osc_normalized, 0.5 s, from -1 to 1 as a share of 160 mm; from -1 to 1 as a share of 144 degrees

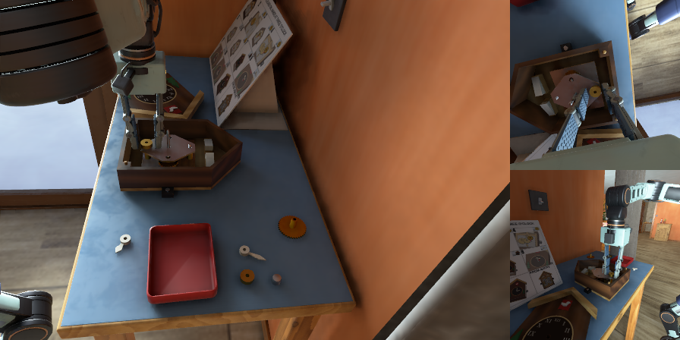R 454 249 70, 1 -1 -100, -99 13 -1, 34. Camera 426 -377 540, 32 68 -66, 94 -32 13

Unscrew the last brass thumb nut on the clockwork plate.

[0.003, 0.001, -0.002, -0.001, 0.000, -0.415, 0.49]
